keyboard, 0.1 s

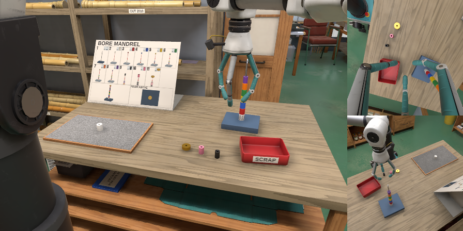R 178 298 723, 0 100 0, 46 0 89, 49, tips 0 -31 199, 27 15 199, -27 16 199. Camera 1210, -1 43 90, 100 2 0

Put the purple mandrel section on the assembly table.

> d9 r13 w15
